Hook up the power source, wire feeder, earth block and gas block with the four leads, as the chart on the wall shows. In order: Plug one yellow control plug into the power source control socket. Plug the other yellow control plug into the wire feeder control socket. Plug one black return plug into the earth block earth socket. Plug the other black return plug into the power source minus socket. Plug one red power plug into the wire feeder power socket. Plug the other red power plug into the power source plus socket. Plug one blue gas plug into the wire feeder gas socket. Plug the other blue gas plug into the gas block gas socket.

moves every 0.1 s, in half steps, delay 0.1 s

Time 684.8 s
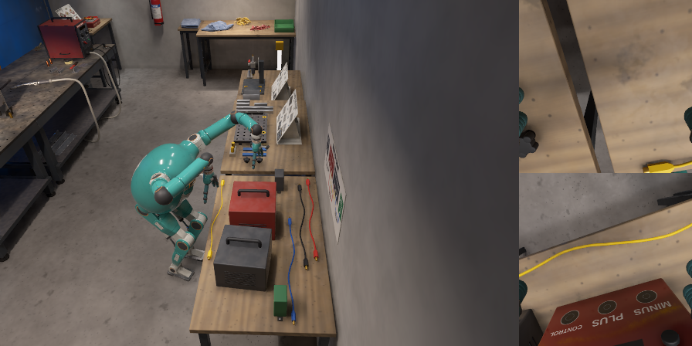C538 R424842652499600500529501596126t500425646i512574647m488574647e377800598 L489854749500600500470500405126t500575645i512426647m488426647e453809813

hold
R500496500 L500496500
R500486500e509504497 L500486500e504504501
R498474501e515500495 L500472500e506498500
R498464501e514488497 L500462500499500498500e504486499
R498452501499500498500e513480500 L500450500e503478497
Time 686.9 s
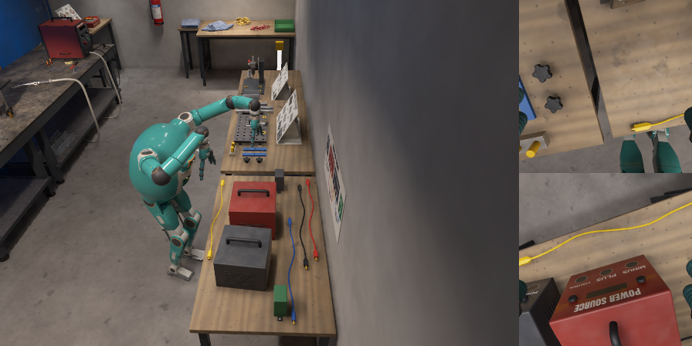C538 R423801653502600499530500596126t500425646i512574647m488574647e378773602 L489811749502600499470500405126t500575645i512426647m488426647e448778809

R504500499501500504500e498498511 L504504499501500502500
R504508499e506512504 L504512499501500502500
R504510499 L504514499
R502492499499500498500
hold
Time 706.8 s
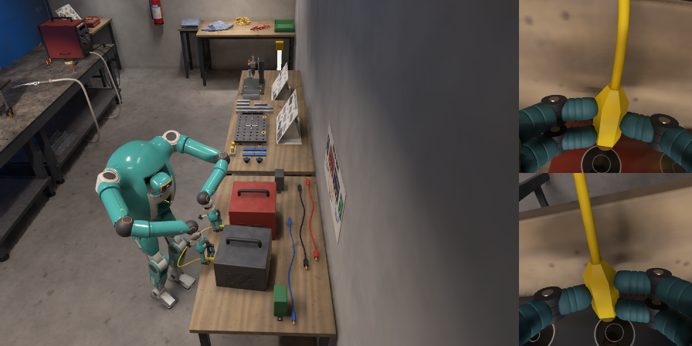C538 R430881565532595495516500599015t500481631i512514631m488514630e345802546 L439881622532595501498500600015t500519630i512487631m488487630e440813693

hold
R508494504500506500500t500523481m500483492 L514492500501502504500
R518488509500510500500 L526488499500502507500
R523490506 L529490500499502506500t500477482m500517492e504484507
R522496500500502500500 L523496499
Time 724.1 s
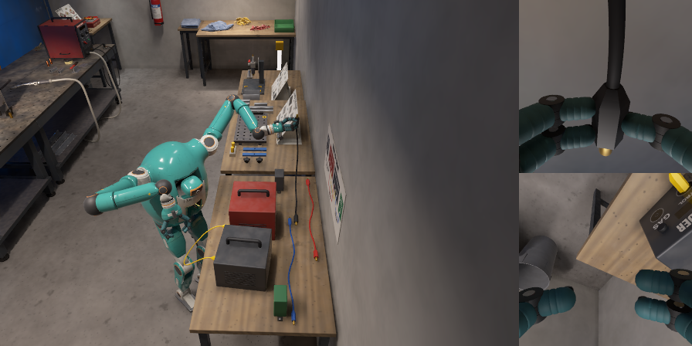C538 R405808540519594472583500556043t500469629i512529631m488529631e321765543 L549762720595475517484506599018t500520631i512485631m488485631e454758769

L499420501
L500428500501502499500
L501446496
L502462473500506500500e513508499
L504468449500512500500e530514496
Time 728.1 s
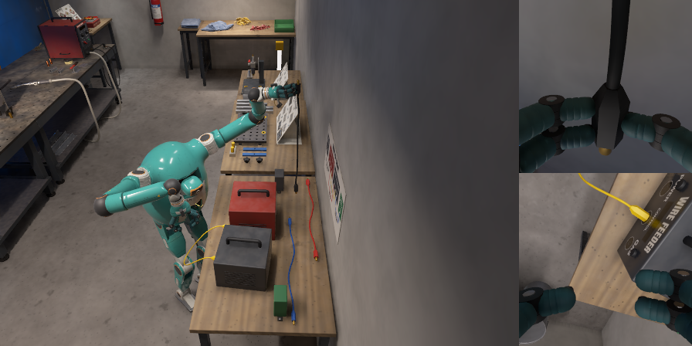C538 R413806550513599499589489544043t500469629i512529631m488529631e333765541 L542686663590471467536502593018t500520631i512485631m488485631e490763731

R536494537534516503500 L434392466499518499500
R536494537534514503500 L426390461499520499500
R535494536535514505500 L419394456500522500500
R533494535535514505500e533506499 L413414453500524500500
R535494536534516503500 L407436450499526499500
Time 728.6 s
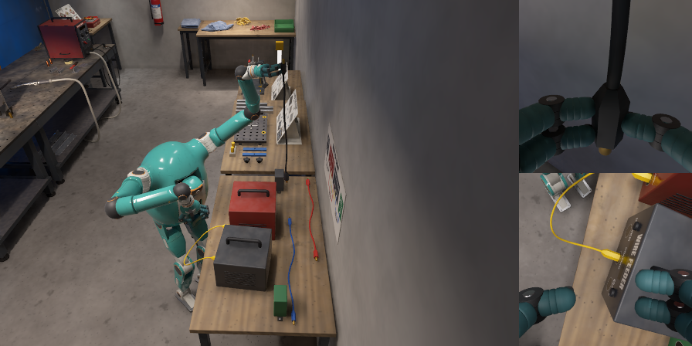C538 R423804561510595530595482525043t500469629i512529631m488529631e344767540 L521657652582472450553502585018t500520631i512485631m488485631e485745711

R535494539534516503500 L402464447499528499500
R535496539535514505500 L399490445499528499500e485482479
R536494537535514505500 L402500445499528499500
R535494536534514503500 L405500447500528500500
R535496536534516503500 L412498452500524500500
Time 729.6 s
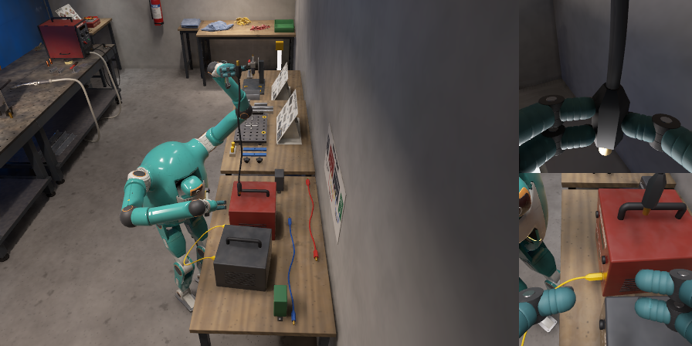C538 R443800583519559579598488485043t500469629i512529631m488529631e358778539 L473651625551471419585502552018t500520631i512485631m488485631e475733694

R533496540534514503500e518570496 L455500477500512500500
R536502546534514503500e520576500 L464502477501510499500
R538506566531512503500e527578508 L469498483500510497500
R540514584524510505500e534572515 L476498490499508499500
R534520578513506502500 L487502493
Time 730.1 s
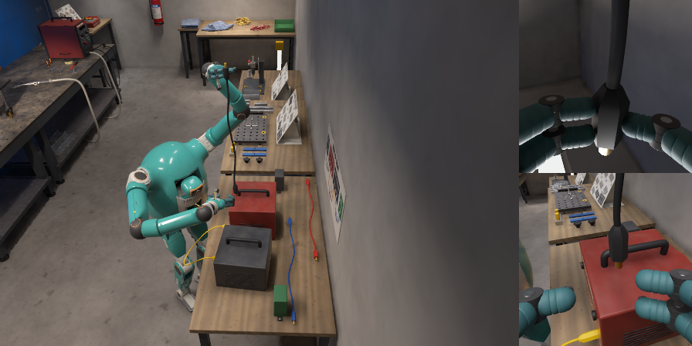C538 R453800598528534590596499471043t500469629i512529631m488529631e364797539 L461651619541471414590502543018t500520631i512485631m488485631e472732689

R522516560 L490498496500502500500
R509510533 Li500520484m500516494
hold
hold
hold
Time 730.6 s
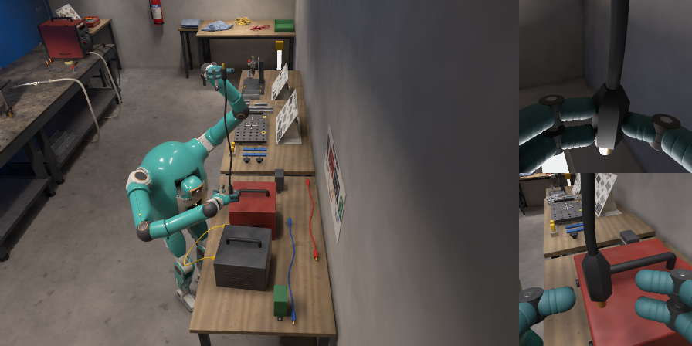C538 R457803609529531590595500469043t500469629i512529631m488529631e370804541 L460651618540471413591502542018t500520631i512485632m488485631e471731688

hold
L500500500
hold
hold
hold
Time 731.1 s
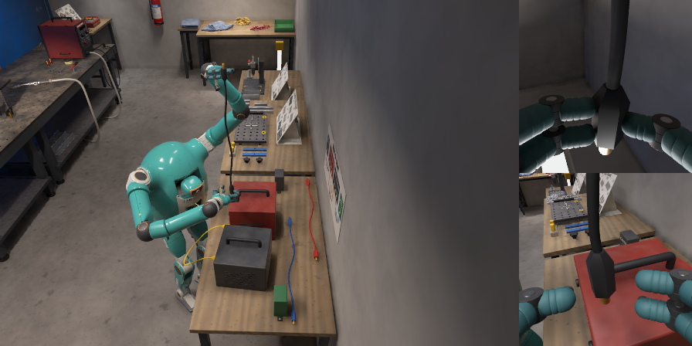C538 R457803609530531590595500469043t500469629i512529631m488529631e370804541 L460651618540471413591502542018t500520631i512485632m488485631e471731688

hold
hold
hold
hold
hold
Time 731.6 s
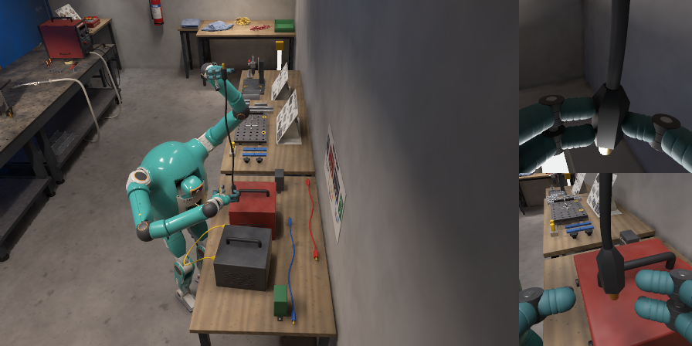C538 R457803609530531590595500469043t500469629i512529631m488529631e370804541 L460651618540471413591502542018t500520631i512485632m488485631e471731688

hold
hold
hold
hold
hold
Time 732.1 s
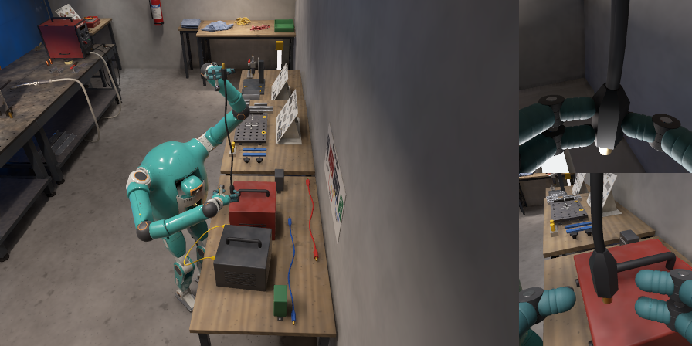C538 R457803608530531590595500469043t500469629i512529631m488529631e370804541 L460651618540471413591502542018t500520631i512485632m488485631e471731688

hold
hold
Li500520483m500515495
hold
hold
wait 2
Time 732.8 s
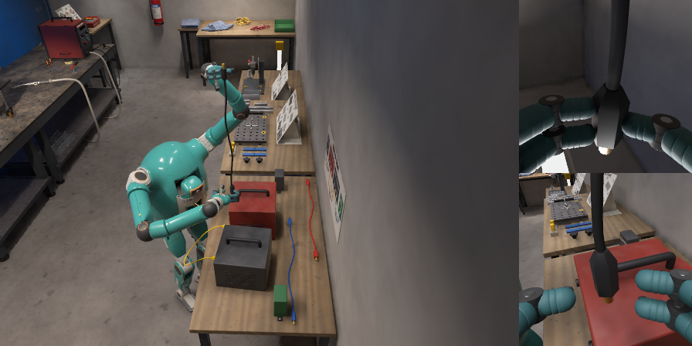C538 R457803609530531590595500469043t500469629i512529631m488529631e370804541 L460651618540471413591502542018t500520631i512485632m488485631e471731688

hold
hold
R503506511500502497500t500499500i500501500m500501500
R505512523500502494500
R509516533500500494500
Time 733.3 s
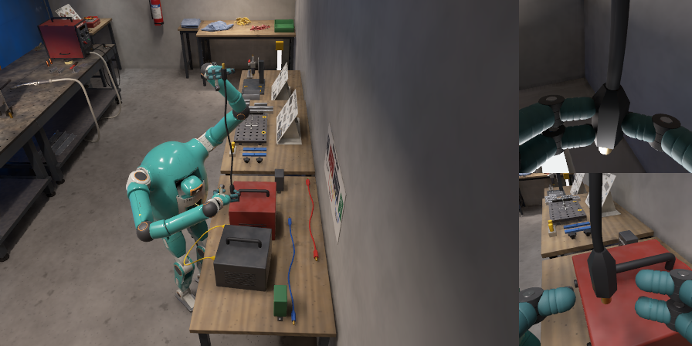C538 R458804610531531590595498468043t500469629i512530631m488530631e370804541 L460651618540471413591502542018t500520631i512485632m488485631e471731688

R511514537500500494500
R509512533
R507508524
R504504513
R501502504
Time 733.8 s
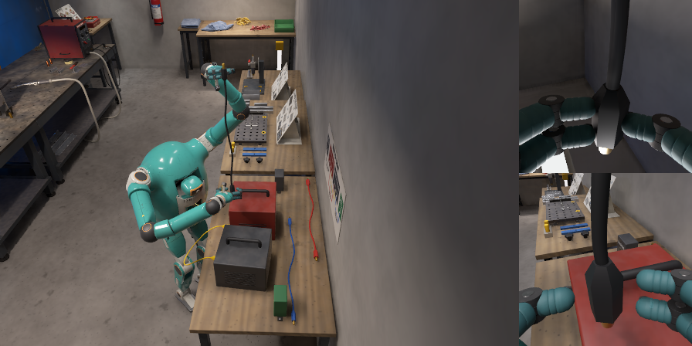C538 R460807618532529590595495468044t500469629i512530631m488530631e373807543 L460651618540471413591502542018t500520631i512485632m488485631e471731688

hold
Rt500505500i500496500m500496500
Rt500506500i500495500m500495500
Ri500495500m500495500
Rt500503500i500495500m500495500
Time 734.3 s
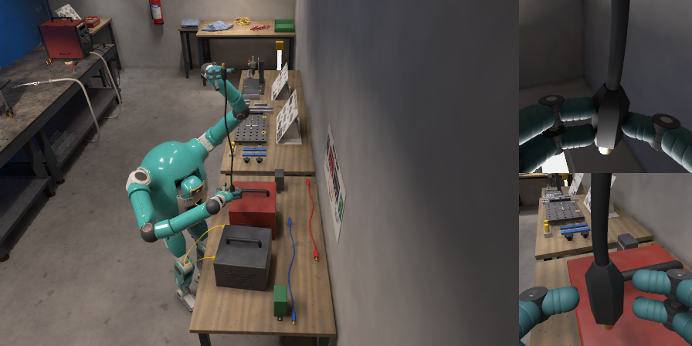C538 R460807618532529590595495468036t500473629i512527631m488526631e373807543 L460651618540471413591502542018t500520631i512485632m488485631e471731688

Rt500502500i500495500m500495500 Li500520482
Rt500502500i500495500m500495500
Rt500503500i500495500m500495500
Rt500503500i500495500m500495500
Rt500503500i500495500m500495500
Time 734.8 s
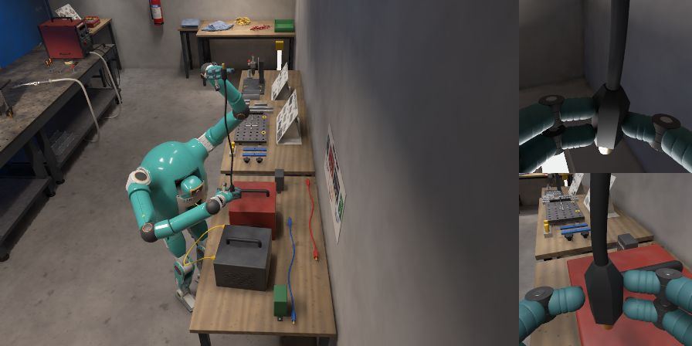C538 R460807618532529590595495468025t500477630i512519631m488519631e373807543 L460651618540471413591502542018t500520631i512485631m488485631e471731688

Rt500504500i500495500m500495500
Rt500499500i500499500m500495500
Rt500507496i500494497m500494497
Rt500516490i500488493m500489493
Rt500522486i500483490m500485490
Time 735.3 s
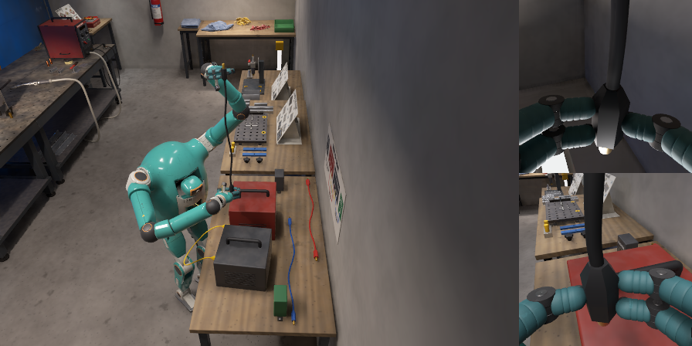C538 R460807618532529590595495468020t500478630i512515630m488515631e373807543 L460651618540471413591502542018t500520631i512485631m488485631e471731688

Ri500485491
Rt500524484i500485492m500482490
Ri500486493m500482491
Rt500524483
hold
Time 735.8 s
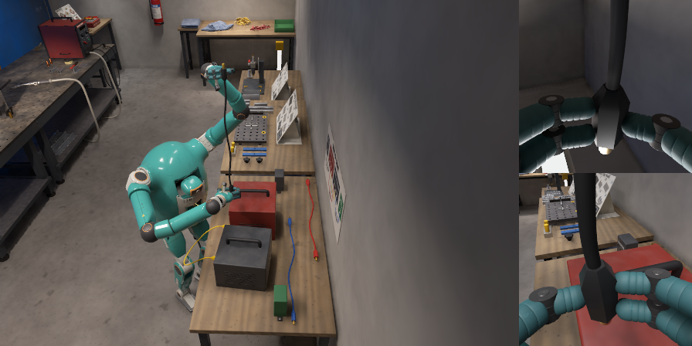C538 R460807618532529590595495468018t500479631i512513629m488515630e373807543 L460651618540471413591502542018t500520631i512485631m488485631e471731688

B499500501
B493503508
B482507521
B469511537
Li500521481 B458515550
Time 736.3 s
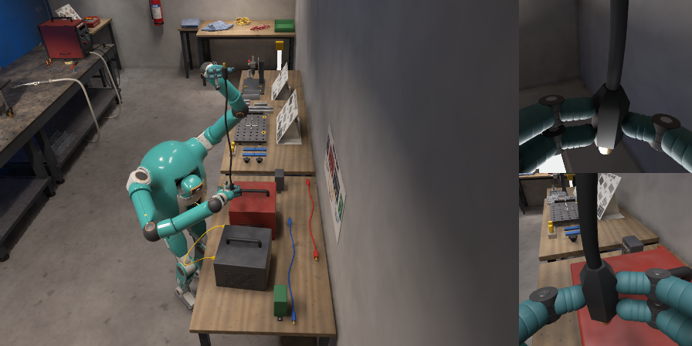C538 R460807625528529592596496472018t500479631i512513629m488515630e375807546 L460651624544471415589502545018t500520631i512485631m488485631e469731694

B449518559
B444519565
B442519568
Rt500524482i500486494 B444518566
B449517561
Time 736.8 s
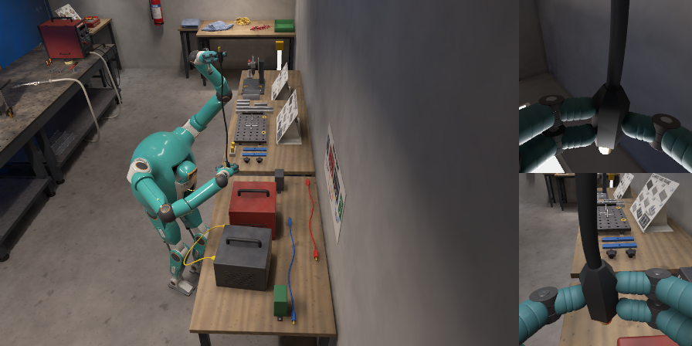C538 R449807674505530595600496496018t500479631i512513629m488515630e386807574 L449651673563470428576502565018t500520631i512485631m488485631e444731739

B456515552
R503500497500500500500 B466512541
B478508527
B491503511
hold
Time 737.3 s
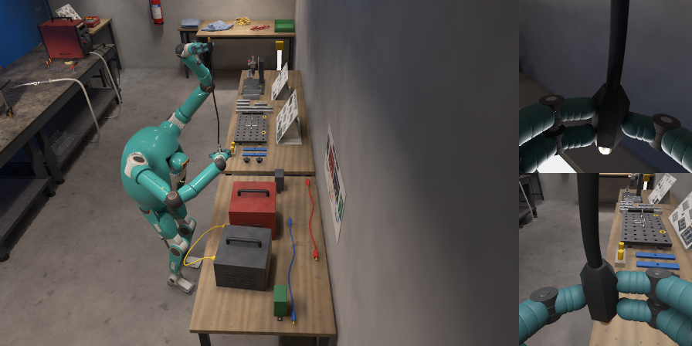C538 R436806703490530595599495512018t500479631i512514630m488515630e390807597 L435650703573470439565502576018t500520631i512485631m488485631e418731770

hold
hold
Rt500524481m500482491
hold
hold
